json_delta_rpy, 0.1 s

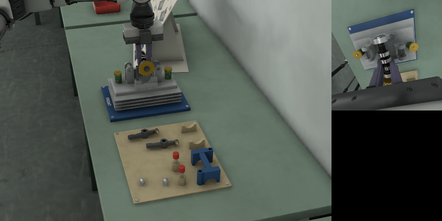R 774 139 998, 0 0 -100, 94 -35 0, 16. Base. Camera 82 -1001 1695, 47 69 -55, 83 -56 -1

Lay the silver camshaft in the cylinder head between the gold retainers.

{"arm": {"position": {"x": -0.2, "y": 0.1, "z": -1.1}, "grip": 0.00}}
